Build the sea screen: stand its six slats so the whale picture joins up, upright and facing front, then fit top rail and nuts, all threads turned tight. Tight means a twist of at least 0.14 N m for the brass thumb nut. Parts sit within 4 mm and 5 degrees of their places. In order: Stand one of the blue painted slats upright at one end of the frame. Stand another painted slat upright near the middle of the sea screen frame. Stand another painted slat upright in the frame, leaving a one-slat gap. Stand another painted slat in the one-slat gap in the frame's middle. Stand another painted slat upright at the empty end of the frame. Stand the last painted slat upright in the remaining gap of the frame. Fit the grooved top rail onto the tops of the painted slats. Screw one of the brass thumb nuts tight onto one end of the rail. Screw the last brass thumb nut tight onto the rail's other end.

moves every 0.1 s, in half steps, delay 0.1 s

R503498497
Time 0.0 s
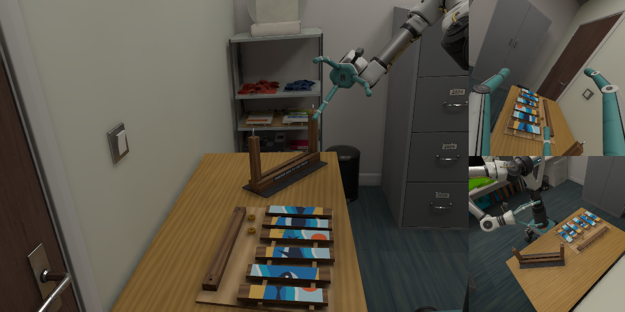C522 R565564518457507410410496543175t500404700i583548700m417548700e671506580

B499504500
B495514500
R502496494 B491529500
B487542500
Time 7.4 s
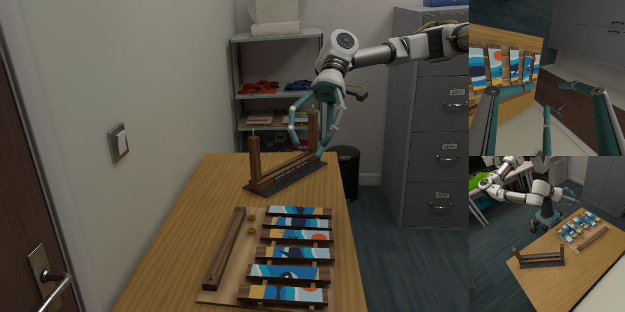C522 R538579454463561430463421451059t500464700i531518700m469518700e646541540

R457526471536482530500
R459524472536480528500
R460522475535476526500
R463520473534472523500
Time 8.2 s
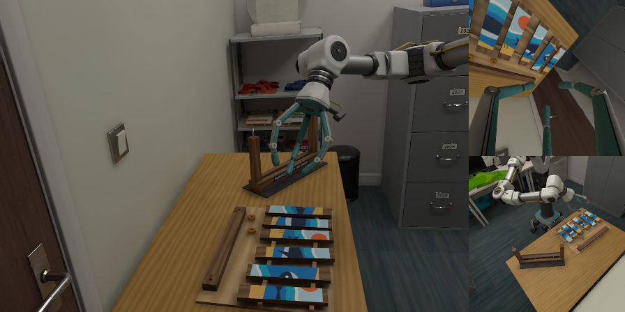C522 R525587447460573445501440420059t500464700i531518700m469518700e628553532

R470510476534462511500
R471510474534462511500
R471512474534462511500
R471512474534462511500
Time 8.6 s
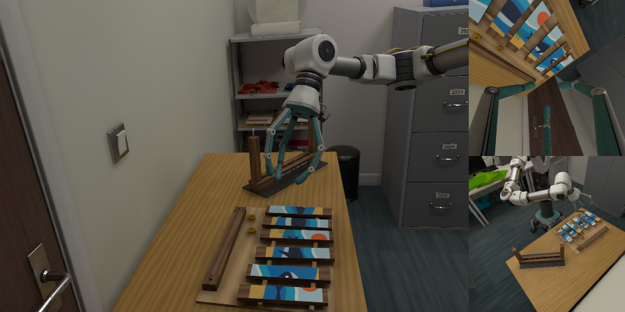C522 R520590444466581452522457413059t500464700i531518700m469518700e617555526

R472512477535464509500
R473512475535464509500
R473512475534464511500
R473512475534464511500
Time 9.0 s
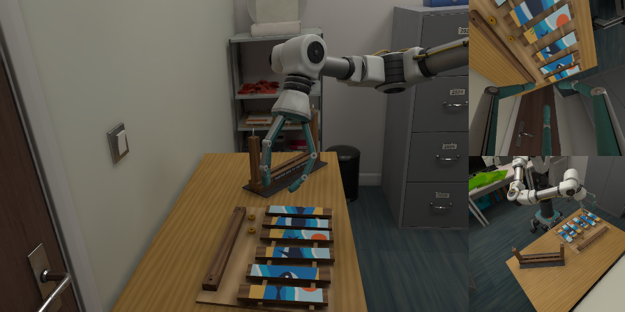C522 R516593441471587461542475413059t500464700i531518700m469518700e606554519

R473512475534462511500
R473512475534462511500
R474512473534462511500
R474512473534462511500
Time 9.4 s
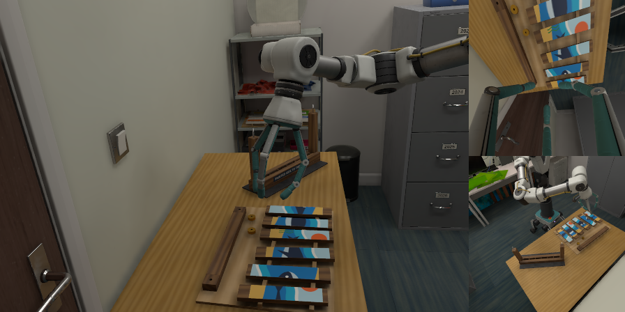C522 R511596438473592472560493421059t500464700i531518700m469518700e598552513

R474512473534464511500
R475512476534464511500
R475514476534464511500
R475514476534464511500
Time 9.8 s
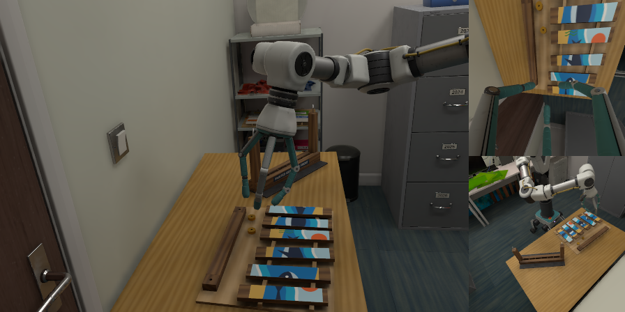C522 R507599435472595484575511435059t500464700i531518700m469518700e590550506

R475514476534464511500
R476516474535462509500
R477514475533464510500
R479514477531466509500
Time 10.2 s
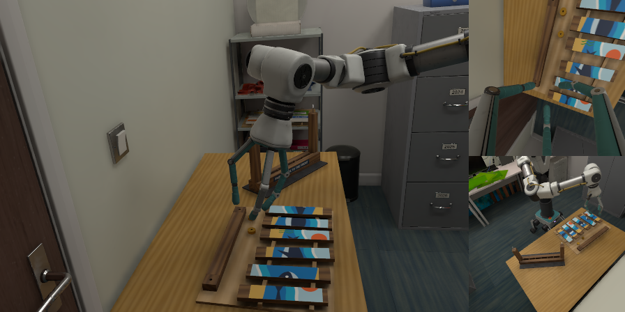C522 R502601432469595495586526455059t500464700i531518700m469518700e585548499

R480510480527470508500
R485508484523474506500
R488506485517482506500
R493502491511488504500
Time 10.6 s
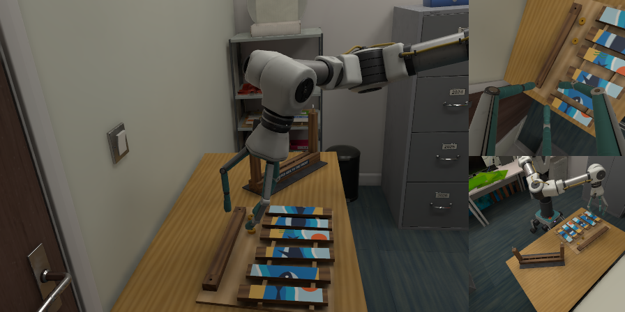C522 R498604430465594504591535475059t500464700i531518700m469518700e581546494

R498500495507492503500
R500500496
hold
hold
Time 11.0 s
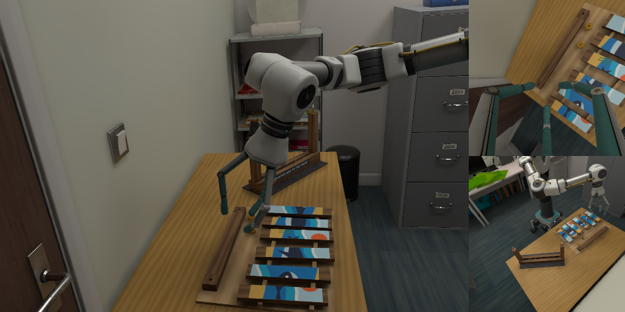C522 R497604429463593507591537482059t500464700i531518700m469518700e580545493

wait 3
R503496497
R504494495
hold
hold
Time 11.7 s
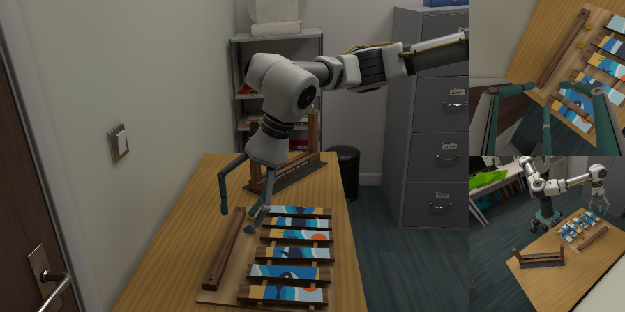C522 R497604429463593507591538483059t500464700i531518700m469518700e580545492

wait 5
R503506499
R503518499
R503540499
R501562498
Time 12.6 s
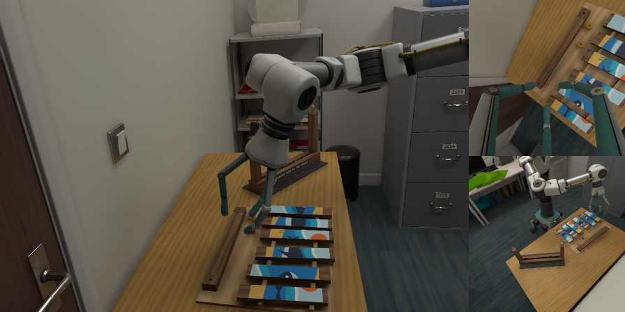C522 R497605428463593507591538483059t500464700i531518700m469518700e580546492

R501584498
R501598496
R503598499499500502500
R503584499
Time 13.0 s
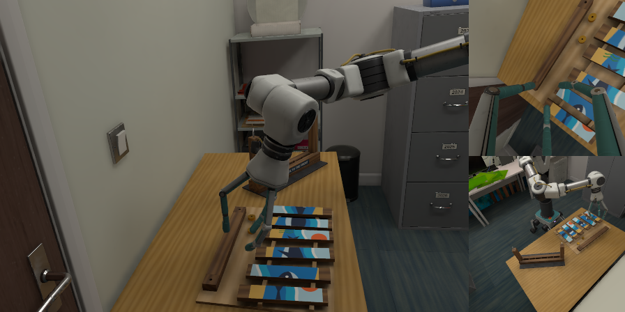C522 R497617428463593507591537483059t500464700i531518700m469518700e581551491

R503562499
R503542497
hold
hold
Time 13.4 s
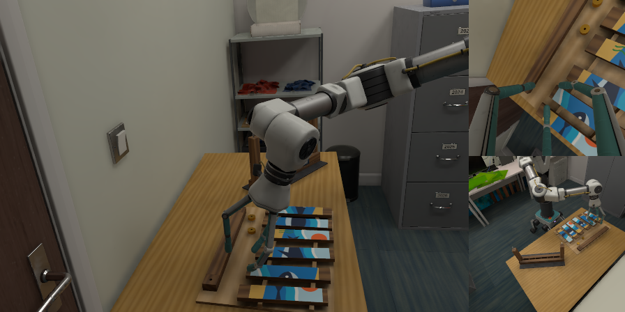C522 R497629428463593507591538483059t500464700i531518700m469518700e583556491

hold
hold
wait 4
R501502498
R500508500
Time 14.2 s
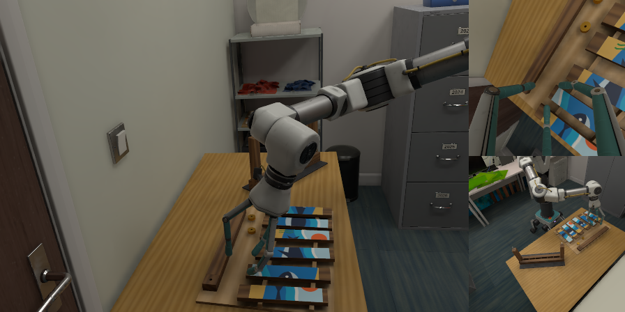C522 R497630428463592507591538483059t500464700i531518700m469518700e583557490

R501518498
R501526498
R501530498
R501530498
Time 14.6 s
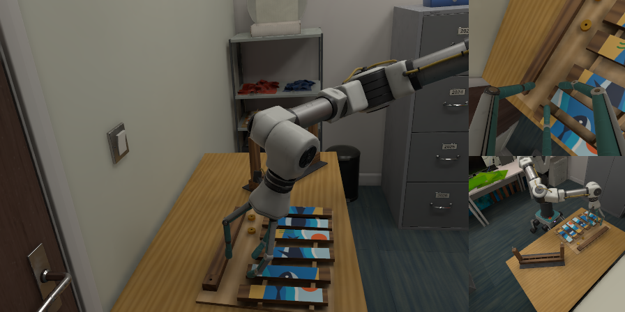C522 R497633428463593507591538483059t500464700i531518700m469518700e583558490

R503524499
R503516499
R503508499
hold
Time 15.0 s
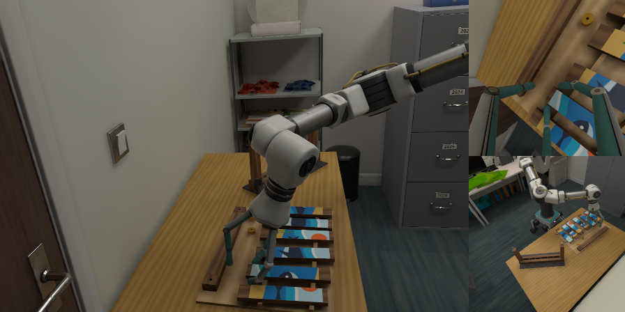C522 R497637428463593507591538483059t500464700i531518700m469518700e584559489

hold
R501498498t500503500i497498500m503498500
Rt500509500i492496500m508496500
Rt500513500i489494500m511494500
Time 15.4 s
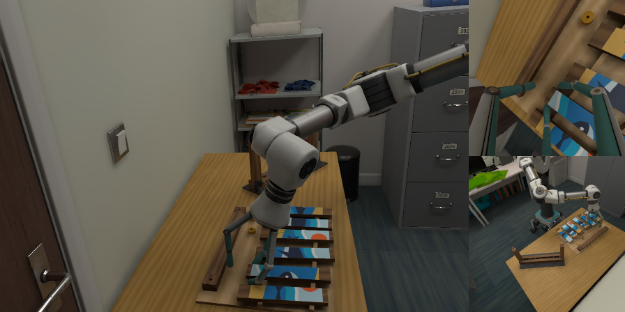C522 R497638428463592507591538483055t500466700i529517700m471517700e584560489

Rt500513500i489494500m511494500
Rt500501499i497498498m503498498
Rt500501498i491496496m509496496
Rt500505496i485493494m515493494
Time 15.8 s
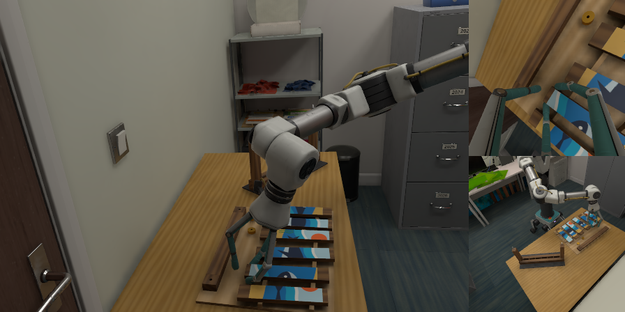C522 R497638428463592507591538483039t500477699i524512700m476512700e584560489

Rt500508497i483492495m517492495
hold
hold
hold
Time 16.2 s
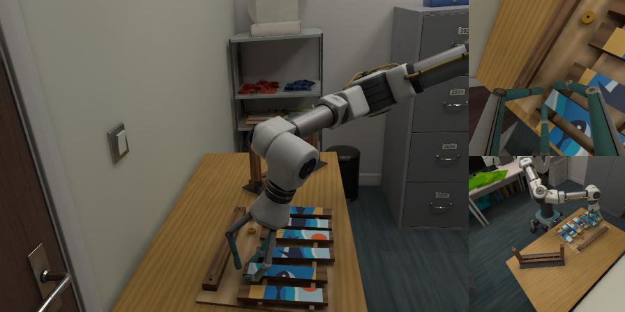C522 R497638428463592507591538483030t500485696i524507698m476507698e584560489

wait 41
R503494499
R503490499
R505478498
R508464496501500498500
R512444496
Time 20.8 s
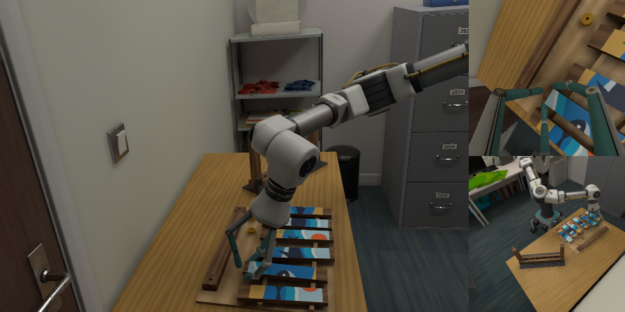C522 R497637428463592507591538483030t500485696i524507698m476507698e584559489

R519424494500500494500
R529406491497500490500
R540392491497500486500
R554388488497500480500
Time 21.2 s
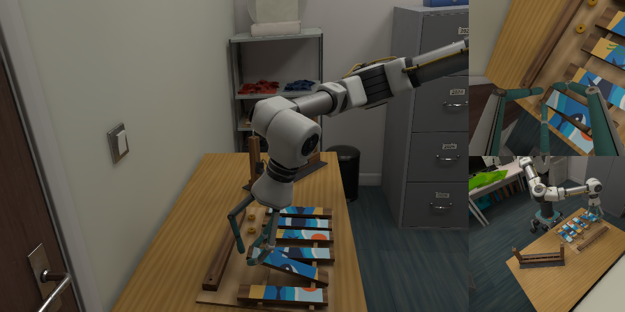C522 R500625427466594506592535482030t500485696i524507698m476507698e583555491

R565386486496500475500
R579392482495500473500
R588400481495500475500
R592408483496500477500
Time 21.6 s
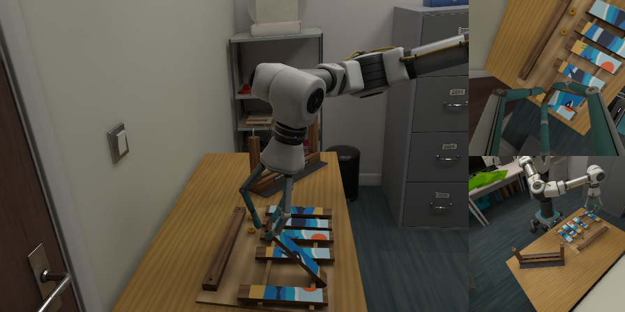C522 R511608425477597504596523482030t500485696i524507698m476507698e581549493

R591416485498500482500
R584422497e503456527
R575426511500502494500e509446540
R565438537503506499500e523436560
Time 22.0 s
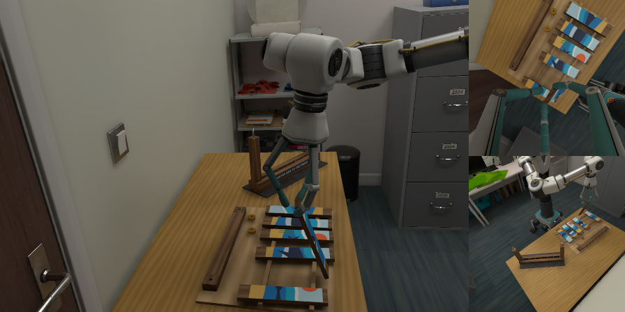C522 R525595424486599503597515481030t500485696i524507698m476507698e581544495

R557448564503510503500e537442572
R549466591506512507500
R544478612505514508500
R541488626507516511500
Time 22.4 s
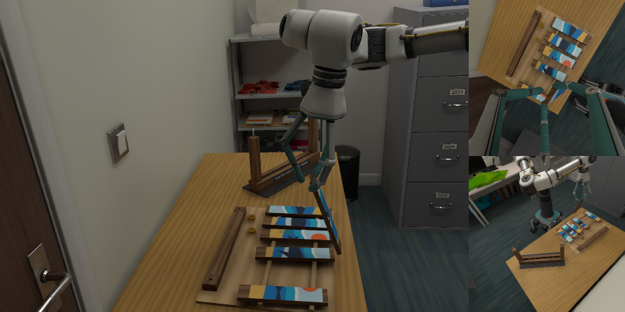C522 R534588435483598505596517477030t500485696i524507698m476507698e585534506

R540494634508518512500
R540496639508518512500
R539496641508518512500
R539498641508518514500
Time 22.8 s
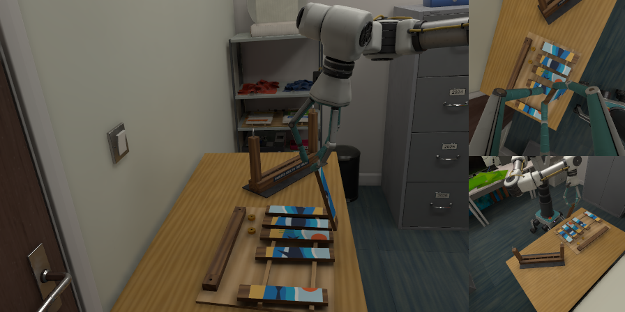C522 R539587457478597511592525469030t500485696i524507698m476507698e600532521

R539496641508518514500
R539496641510518514500
R539498641508518512500
R538498638508518512500
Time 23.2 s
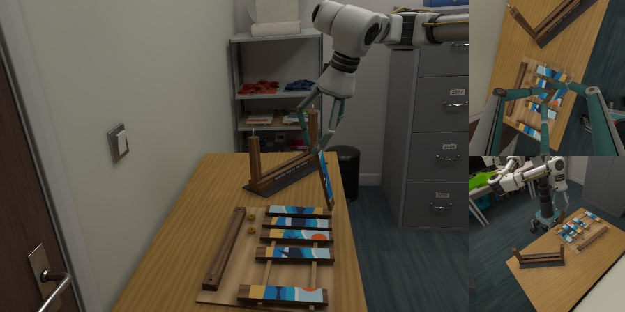C522 R545587480472594517586533461030t500485696i524507698m476507698e619529534

R538496638508518514500
R538496638510518514500
R538496638510518514500
R538496640510518514500
